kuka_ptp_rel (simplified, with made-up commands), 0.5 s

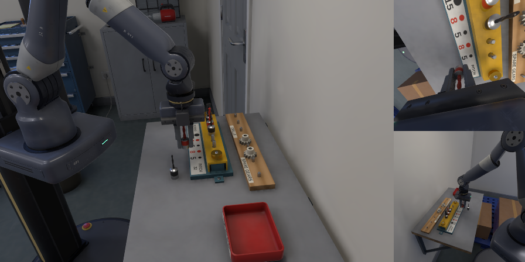R joints -14 36 96 0 48 75, 464 104 74, -1 0 -100, 87 50 -1, 20. Torso joints 531. Base. Camera 815 -479 502, -41 76 -50, 90 44 -7

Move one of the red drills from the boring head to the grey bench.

PTP_REL {A1 3.39, A2 4.44, A3 5.86, A4 -0.09, A5 -10.32, A6 -3.30}
GRIP(0.3)
